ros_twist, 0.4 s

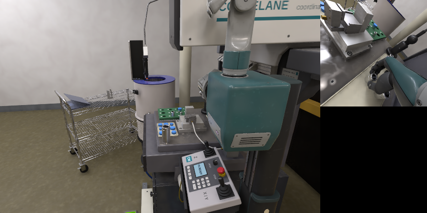R -144 -564 42, 0 0 -100, 42 -91 0, 20, tips 15 29 124, 24 65 125, 6 64 125, -10 40 66, -21 39 59. Base. Camera 293 559 610, -2 -93 -36, -100 3 -3

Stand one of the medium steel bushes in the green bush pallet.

twist: {linear: {x: 0.002, y: -0.003, z: 0.083}, angular: {x: 0.00, y: 0.00, z: 0.00}}
gripper: {position: 0.003}
thumb: {thumb_x: 0.003, thumb_y: 0.040, thumb_z: -0.011}
index: {index_x: -0.006, index_y: -0.022, index_z: -0.008}
middle: {middle_x: 0.000, middle_y: -0.021, middle_z: -0.009}
ring: {ring_x: 0.000, ring_y: 0.000, ring_z: -0.011}
little: {little_x: 0.001, little_y: 0.000, little_z: -0.009}
cmd_vel: {linear: {x: 0.000, y: 0.000}, angular: {z: 0.000}}
